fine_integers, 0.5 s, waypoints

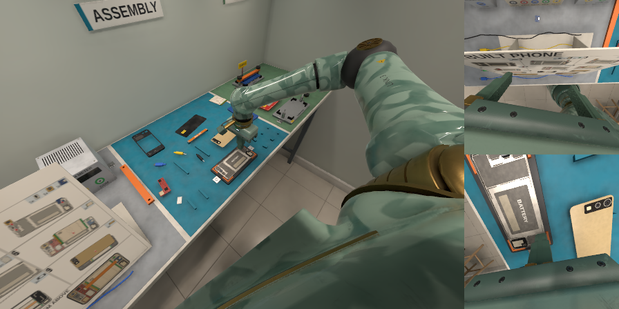R 483 -308 850, 1 0 -100, 97 25 1, 0. L 359 347 1099, 1 0 -100, 0 -100 0, 110. Base. Camera 143 -41 1330, 52 -35 -78, -55 -83 0
48344,-30792,84983,19155,24796,135,0,35915,34714,109890,31414,7,143,11000,0,0,0

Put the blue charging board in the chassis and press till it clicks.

48354,-32287,92677,14205,27941,131,1797,36053,34664,109889,31419,9,125,11000,7,2,1
